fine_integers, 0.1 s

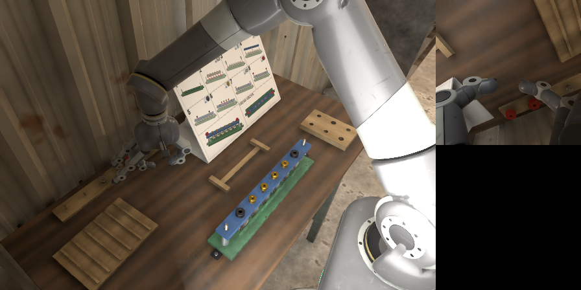R 638 -75 87, 1 1 -100, 71 71 1, 33, tips 0 -29 157, 30 124 157, 0 27 160, -30 124 157. Base. Camera 217 410 816, 32 -62 -72, -88 -47 2
63788,-7461,8657,12012,29008,140,3291,0,-2913,15746,3034,12445,15709,0,2709,16042,-3034,12431,15707,0,0,0

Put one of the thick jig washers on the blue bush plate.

67909,-5270,8244,9692,29841,13,3305,0,-2846,15752,3034,12451,15702,0,2734,16054,-3034,12438,15699,2,-5,5
